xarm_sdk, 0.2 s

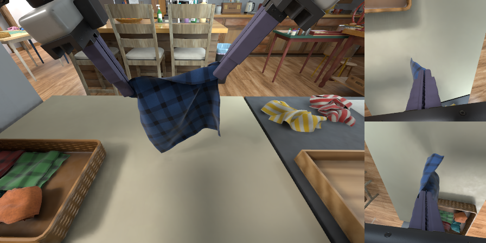R 438 -78 1067, 26 45 -86, -96 19 -19, 2. L 450 124 1020, 24 -27 -93, 97 8 22, 2. Base. Head 0 40. Camera 155 0 1172, 77 0 -64, 0 -100 0
right.set_servo_cartesian([437.9, -77.6, 1066.5, -167.7, 28.6, -95.3])
right.set_gripper_position(13)
left.set_servo_cartesian([450.1, 123.7, 1020.3, 166.6, 16.4, 90.8])
left.set_gripper_position(13)
base.move(0.0, 0.0, 0.0)
head.move(0.0, 39.9)

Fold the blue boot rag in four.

right.set_servo_cartesian([435.2, -78.4, 1059.4, -167.2, 30.6, -91.1])
right.set_gripper_position(2)
left.set_servo_cartesian([442.7, 128.5, 1031.5, 165.5, 12.9, 89.7])
left.set_gripper_position(0)
base.move(-0.1, 0.0, 0.0)
